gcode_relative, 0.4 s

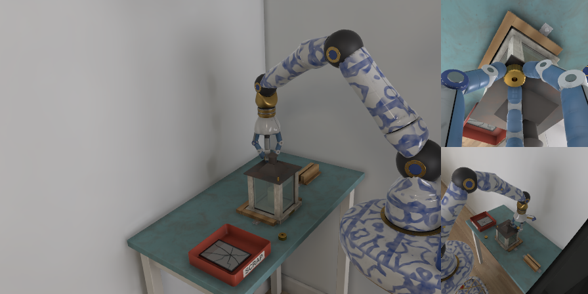R 557 -61 166, 0 1 -100, -100 -4 0, 23, tips 0 -19 147, 17 10 147, -16 10 147. Base. Camera -167 1001 773, 61 -69 -40, -77 -64 -7

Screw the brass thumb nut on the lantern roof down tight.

G91 G1 X0.4 Y0.1 Z2.8 A0.0 B0.0 C13.3 S31.3
M100 (thumb) 0.0 -3.6 1.1
M100 (index) 3.2 2.3 -0.3
M100 (middle) -3.5 1.5 -1.0
